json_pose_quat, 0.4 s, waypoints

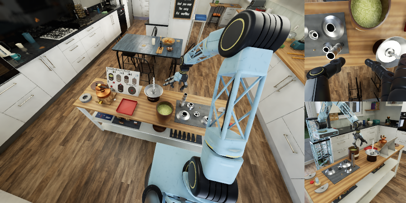R 735 147 294, 1 5 -100, 12 99 5, 57, tips 0 -41 176, 30 125 157, 0 39 178, -30 124 157. Base. Camera 12 221 993, 58 14 -80, 23 -97 0
{"arm": {"position": [0.735, 0.147, 0.294], "rotation": [0.002, 0.059, 0.998, 0.027], "gripper": 0.057, "thumb": [0.000, -0.041, 0.176], "index": [0.030, 0.125, 0.157], "middle": [0.000, 0.039, 0.178], "ring": [-0.030, 0.124, 0.157]}, "base": [0.000, 0.000, 0.000]}

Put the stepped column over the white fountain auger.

{"arm": {"position": [0.739, 0.046, 0.251], "rotation": [0.002, 0.049, 0.999, 0.022], "gripper": 0.058, "thumb": [0.000, -0.042, 0.175], "index": [0.030, 0.124, 0.158], "middle": [0.000, 0.040, 0.178], "ring": [-0.030, 0.125, 0.157]}}
